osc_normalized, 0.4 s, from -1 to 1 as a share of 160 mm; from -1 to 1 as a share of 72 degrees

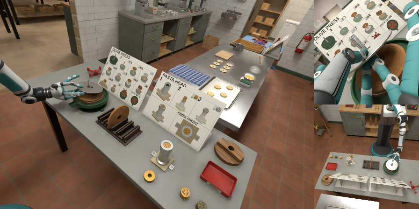R 794 48 137, 88 -47 3, 5 3 -100, 0, tips 0 -8 147, 89 -29 145, 5 5 149, -5 7 147, -89 -28 145. Base. Camera 347 -721 739, 68 37 -63, 57 -81 14

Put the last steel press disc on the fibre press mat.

[0.001, -0.002, -0.119, 0.004, 0.007, -0.002, 0.74, 0.000, 0.000, 0.000, 0.000, 0.000, 0.000, 0.000, -0.003, -0.007, 0.000, 0.000, 0.000, 0.000, 0.000, 0.000, 0.000, 0.000, 0.000]
